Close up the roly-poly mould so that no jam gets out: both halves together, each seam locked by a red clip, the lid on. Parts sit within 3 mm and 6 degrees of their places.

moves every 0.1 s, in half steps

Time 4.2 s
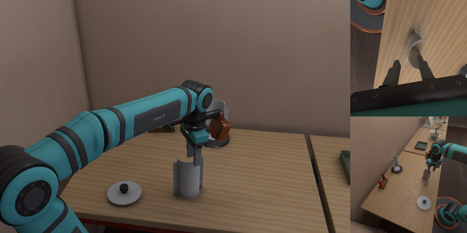C530 R509676483500600500462500593039

hold
hold
R500506497
R497518497
R497536497
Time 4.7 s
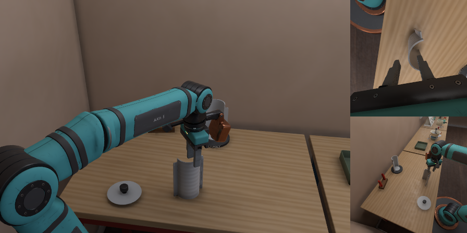C530 R509677483500600500462500593039

R497548497500502500500
R499546499
R499536499
R499520499
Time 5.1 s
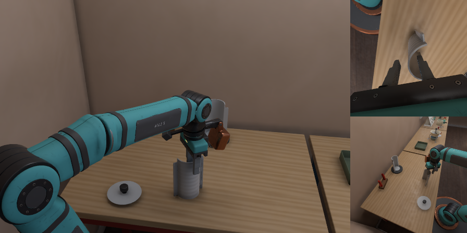C530 R509684483500600500463500593039

hold
hold
R499500499500500500460
hold
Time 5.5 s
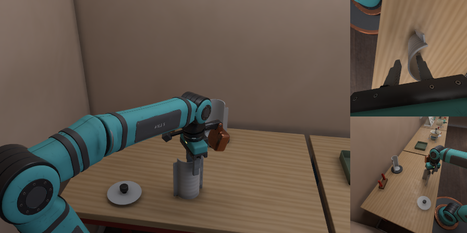C530 R509686483500600500463500593025

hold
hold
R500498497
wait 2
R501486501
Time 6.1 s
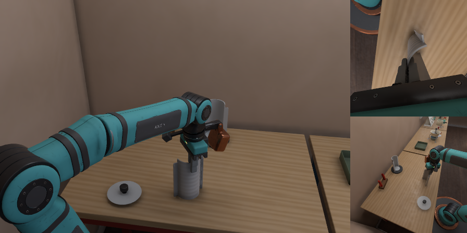C530 R509686483500600500463500593004

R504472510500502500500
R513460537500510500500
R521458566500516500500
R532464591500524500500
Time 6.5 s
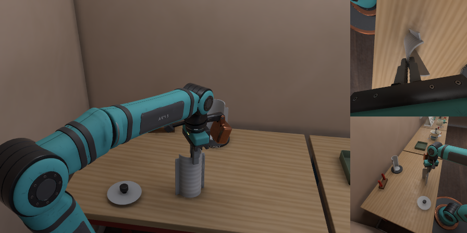C530 R511680489500600499468501595007

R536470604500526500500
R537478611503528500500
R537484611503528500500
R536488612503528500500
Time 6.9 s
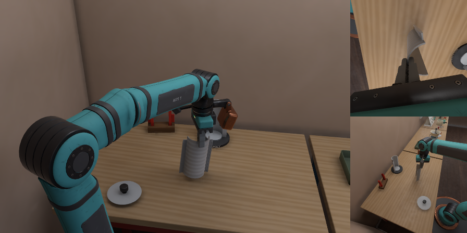C530 R518677508500600500484500599003

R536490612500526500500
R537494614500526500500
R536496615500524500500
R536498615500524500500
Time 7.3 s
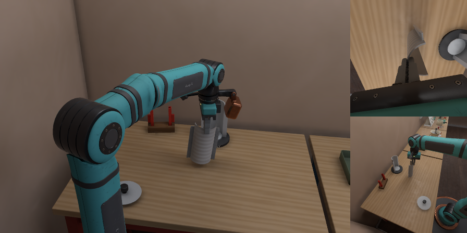C530 R524676527500600500499500600003

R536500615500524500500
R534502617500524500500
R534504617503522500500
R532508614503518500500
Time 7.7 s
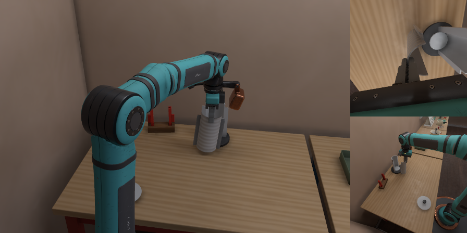C530 R530677547500600499512501599003

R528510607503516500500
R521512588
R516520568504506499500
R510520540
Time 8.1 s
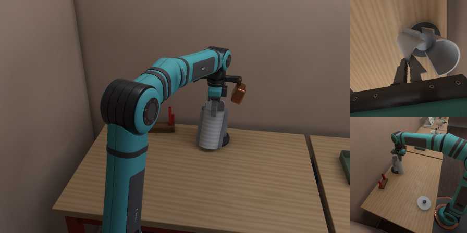C530 R533679561499600497519503598008

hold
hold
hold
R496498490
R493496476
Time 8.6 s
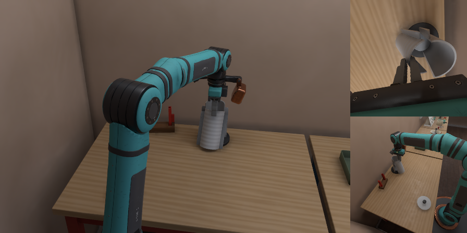C530 R534679562499600498519503598008

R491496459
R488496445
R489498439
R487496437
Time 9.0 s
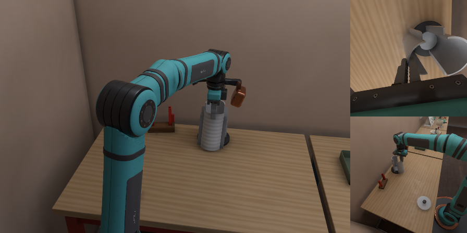C530 R532679555499600498519502598005

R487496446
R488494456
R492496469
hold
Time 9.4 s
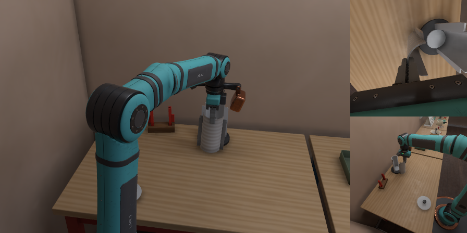C530 R531679547500600500519500598003

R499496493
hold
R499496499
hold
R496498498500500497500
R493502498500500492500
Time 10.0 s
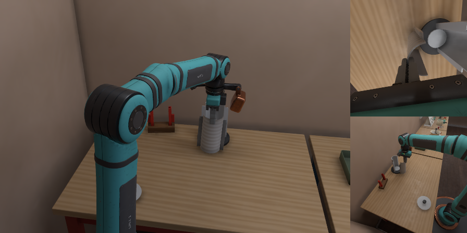C530 R531679546500600500518500598003

R492506497499500490500
R493506498
R496506498499500496519
R499502499
